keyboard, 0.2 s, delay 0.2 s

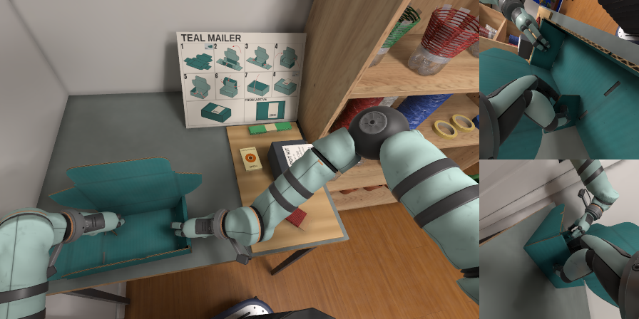R -62 616 196, -28 90 33, -96 -25 -15, 14, tips 12 37 99, 17 63 105, 3 64 104. L -256 615 201, -20 92 33, -93 -7 -36, 0, tips 17 -27 92, 16 -40 91, 5 -38 53. Base. Camera 654, 9 82 56, 99 -11 0

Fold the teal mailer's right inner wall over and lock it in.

R> x14
